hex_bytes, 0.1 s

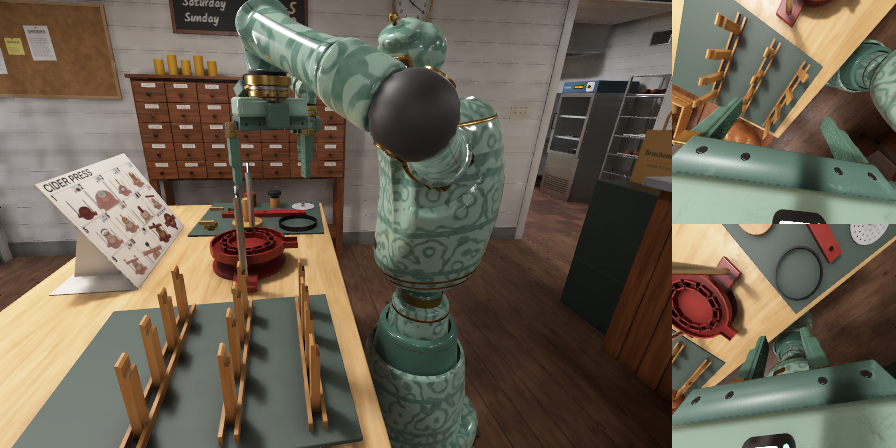R -92 171 1050, 0 100 -1, 37 1 93, 45. L -105 121 554, 0 100 0, 87 0 49, 110. Base. Camera 442, 1 36 93, 100 -2 0

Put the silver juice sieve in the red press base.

8918F98C880C7F7859974800800800800800800000800800800
